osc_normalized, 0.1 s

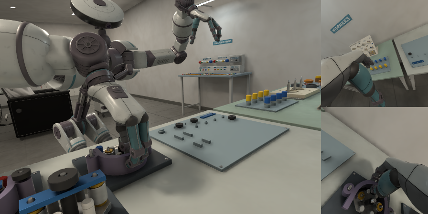R 659 -394 43, -3 0 -100, 95 -31 -3, 5, tips 21 45 153, 34 71 154, 8 70 154. L 539 380 347, 0 0 -100, -100 0 0, 119, tips 22 14 152, 30 -130 154, 6 -130 154. Camera 941 -677 241, -55 80 -23, 83 55 -7

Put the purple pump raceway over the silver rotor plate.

[0.000, 0.000, 0.000, 0.000, 0.000, 0.000, 1.00, 0.000, -0.057, 0.013, 0.006, 0.031, 0.006, -0.005, 0.025, 0.013, 0.000, 0.000, 0.000, 0.000, 0.000, 0.000, -1.00, 0.000, 0.000, 0.000, 0.000, 0.000, 0.000, 0.000, 0.000, 0.000]
